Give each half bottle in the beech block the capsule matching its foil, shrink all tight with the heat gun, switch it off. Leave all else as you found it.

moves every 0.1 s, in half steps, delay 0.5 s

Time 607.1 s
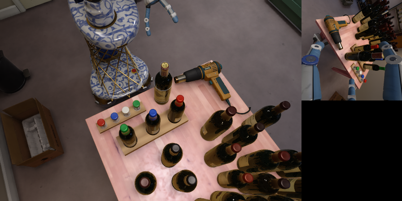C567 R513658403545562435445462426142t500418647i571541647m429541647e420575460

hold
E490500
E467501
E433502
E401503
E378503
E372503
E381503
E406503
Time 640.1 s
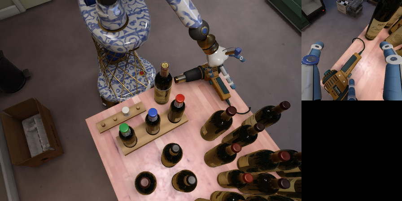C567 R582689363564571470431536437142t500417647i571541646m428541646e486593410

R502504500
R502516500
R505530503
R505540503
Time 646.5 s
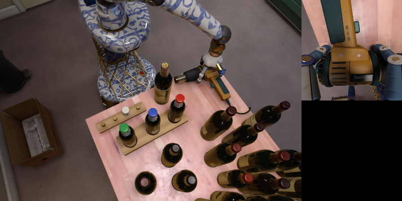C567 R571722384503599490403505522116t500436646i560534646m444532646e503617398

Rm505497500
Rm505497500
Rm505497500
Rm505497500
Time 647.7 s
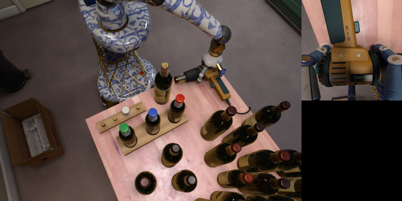C567 R571722384503599490403505522105t500434646i560534646m460524646e503617398

Rm504498500
Rt500512501i490495502m507496499
Rt500528499i471484500m524486491
Rt500541495i454474493m537478480
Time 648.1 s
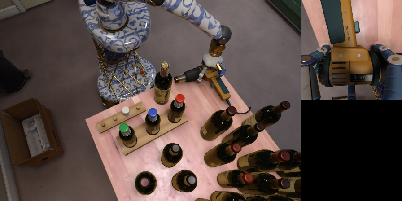C567 R571722384503599490403505522102t500433646i560534646m464521646e503617398

Rt500540493i453474490m542474474
Rt500535494i458478491m542472473
Rt500532494i458478490m542471472
Rt500531495i457478490m542470472
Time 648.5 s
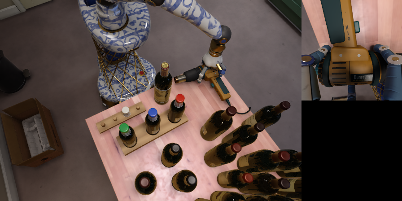C567 R571722384503599490403505522097t500436647i558533647m466520647e503617398

Ri457479490m541470473
R500488500m540470474
R500478500i456480490
R500464500m539471476
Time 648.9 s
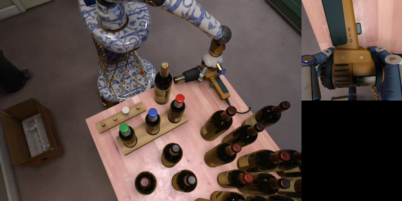C567 R571723384503600491403505522085t500446646i550529647m467523646e503617398

R500452500
R500426500
R500410498i457480490m540471476
R500408500
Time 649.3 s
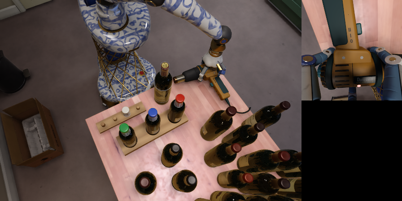C567 R571722384503600491403505522085t500447645i550529647m467522646e503617398

R502418500
R502438500498502500500i458481490
R500460500
R500478500
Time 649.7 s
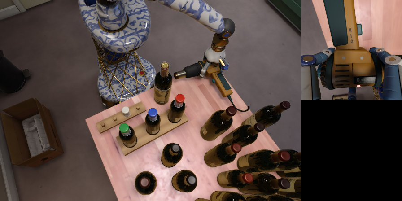C567 R571710384503600491403505522085t500447645i548530647m466522646e499612399

hold
Ri460481491m541471475
hold
hold
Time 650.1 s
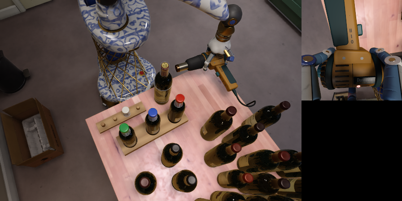C567 R571696384503600491403505523085t500447645i547531647m465522647e495606401

hold
R500492498492504500500t499530495i461482491
R503488495484508498500
R509480490476510496500t499530495i461483492
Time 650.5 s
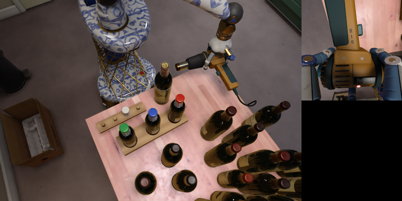C567 R571695384503600491403505523085t500447645i547532647m465522647e495605402

R514476479468512494500
R518472469465510493500
R519468464463508491500
R515468463464506487500t499529495i463483492m542472475
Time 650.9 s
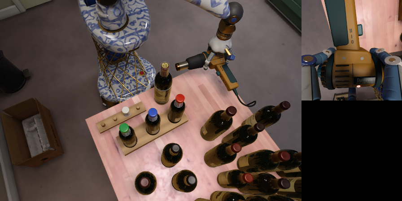C567 R571695384503599488403506524085t500447645i547532647m465522647e495605402

R511468466462506486500e506480541
R508470467462504486500t499529496i464483493e508482541
R506472468464504487500t499528496e507486537
R502474466464504487500e510490533
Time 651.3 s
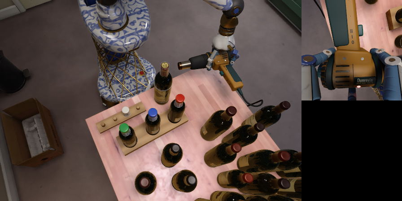C567 R575691378506594467406516530084t500448645i546533647m465522647e497602408

R503476462464504487500
R507474456464506489500t499527496i465482493
R509474449464508489500t499527496
R511474441463510491500t499526496i465482493m543471475
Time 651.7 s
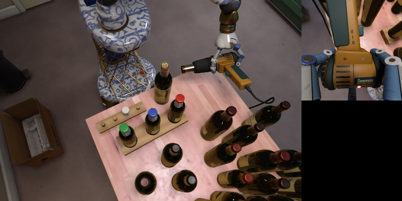C567 R577685369513581442410534527084t500449645i546534647m464523647e499598417

R510472434465512493500t499526496
R509464430465514493500t499526496
R507458430465516491500t499526496
R504448433466516489500t499526496i465482493
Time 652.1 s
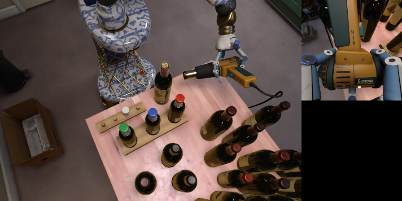C567 R578681360516565426414546522084t500450645i546534647m464524647e501598421

R503438439468516486500t499526496m544471475
R499426446471512483500t499525496
R497420454472510479500t499525496
R494416466476506473500t499525496i465481493m544471475
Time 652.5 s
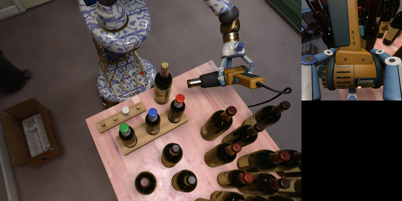C567 R581675345512545411419556518084t500450645i546535647m464524647e508604422

R496422476482502475500t499525496
R496440484486500480500t499525496m544472475
R496462491491500487500t499525496
R499480496t499524496
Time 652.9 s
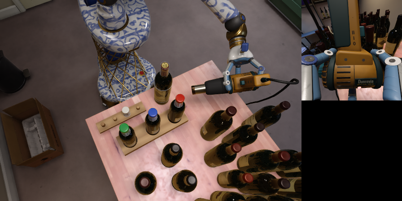C567 R581661332505524403428569513084t500450646i545535647m463524647e512609420

Rt499524496
R498496500500500500500t499524496
Rt499524496
R498496501t499524496i464481492
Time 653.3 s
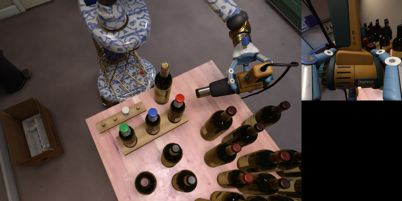C567 R580647327506510401442581505084t500451646i545536647m463525647e511608421

Rt499524496m545472475
Rt499524496
R498494501501500502500t499524496
Rt499523496
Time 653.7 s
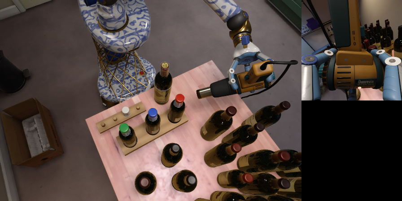C567 R580646326506510401443582505084t500451646i545536647m463525647e510608420

Rt499523496
Rt499523496
Rt499523496
Rt499523496m545472475
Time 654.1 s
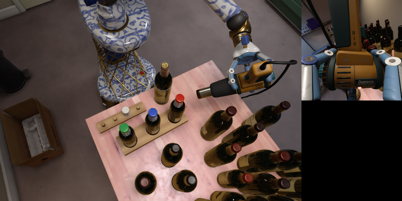C567 R580646326506510401443582505084t500451646i545536647m463525647e510607420

Rt499523496
R498494501t499523497
R496490501500496502500t499523497
R496486501500494502500t499523497m545473475
